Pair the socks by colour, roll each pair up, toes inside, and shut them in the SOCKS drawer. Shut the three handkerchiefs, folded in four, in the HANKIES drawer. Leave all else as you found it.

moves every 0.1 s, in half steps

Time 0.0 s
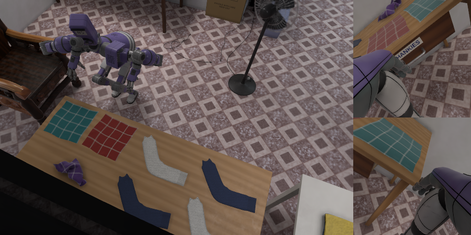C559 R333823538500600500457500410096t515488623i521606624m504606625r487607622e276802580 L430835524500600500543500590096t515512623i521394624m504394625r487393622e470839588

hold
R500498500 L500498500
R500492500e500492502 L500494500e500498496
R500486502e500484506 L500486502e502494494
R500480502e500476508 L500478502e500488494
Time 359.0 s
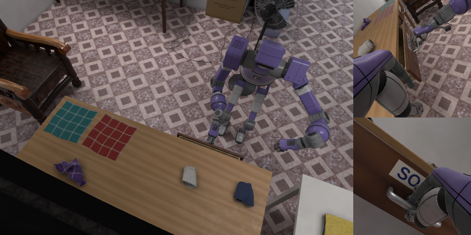C559 R569872421474575439470433432000t515541623i523551624m505549624r490542556e588849542 L663822392500600501598500483017t515476624i515431625m507456574r490460566e727806436

R507492514
R512492525
R515494533
R518494538499500503500
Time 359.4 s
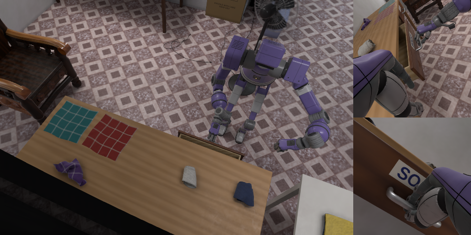C559 R571872426474574439471433432000t515541623i523551624m505549624r490542556e590849546 L663822392500600501598500483017t515476624i515431625m507456574r490460566e727806436

R519494542
R520494543
R523494544
R523494544
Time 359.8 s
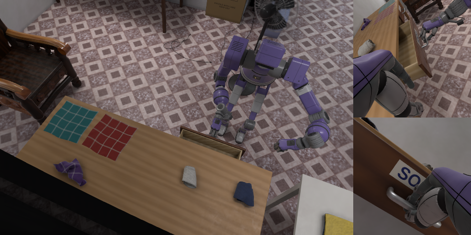C559 R575872435473574438471433432000t515541623i523551624m505549624r490542556e595848555 L663822392500600501598500483017t515476624i515431625m507456574r490460566e727806436

R522494543
R522494543
R523494544
R523494544
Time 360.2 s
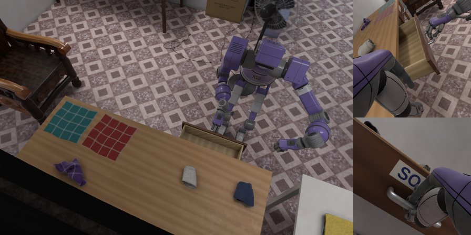C559 R578872444473574438471433432000t515542623i523551624m505549624r490542556e600846564 L663822392500600501598500483017t515476624i515431625m507456574r490460566e727806436

R523494544
R525494544
R525496544
R524496542
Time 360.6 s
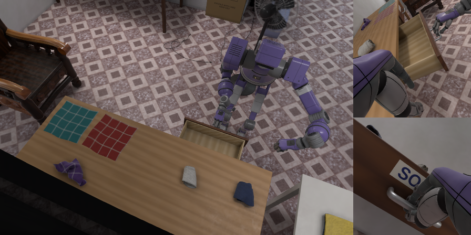C559 R582872452473574438471433432000t514542623i523551624m505549624r490542556e608842572 L663822392500600501598500483017t515476624i515431625m507456574r490460566e727806436

R521496536
R519496531
R515496524
R514496516
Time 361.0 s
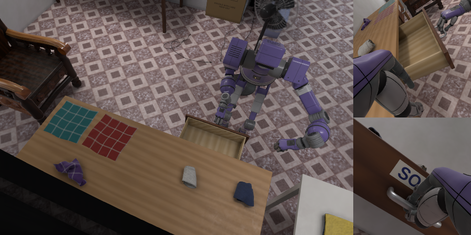C559 R584872458473574438471433432000t514542623i523551624m505549624r490542556e615839577 L663822392500600501598500483017t515476624i515431625m507456574r490460566e727806436

hold
hold
R500500500500500500500
hold
